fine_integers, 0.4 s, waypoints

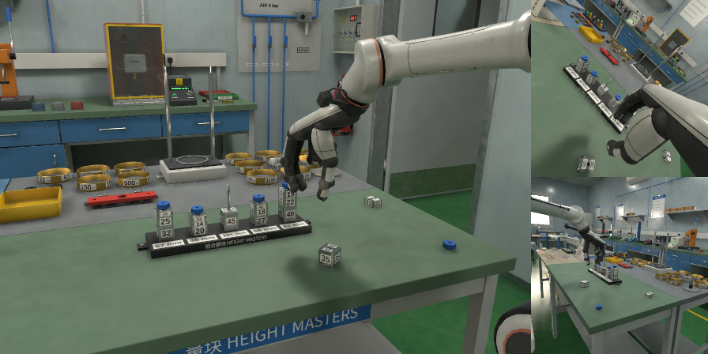R 540 112 931, 1 0 -100, 96 28 1, 50, tips 21 31 176, 34 102 178, 9 102 178, -14 58 94, -30 56 85. Base. Camera -243 532 1219, 89 -36 -29, -38 -93 1
53993,11163,93083,18806,25102,41,4975,2094,3104,17650,3355,10205,17782,904,10213,17795,-1431,5751,9415,-3004,5561,8458,0,0,0

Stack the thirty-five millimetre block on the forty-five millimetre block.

48804,9471,89110,15548,27407,57,5009,2107,3078,17652,3352,10184,17778,902,10218,17791,-1435,5749,9410,-2991,5550,8427,1,-14,-2
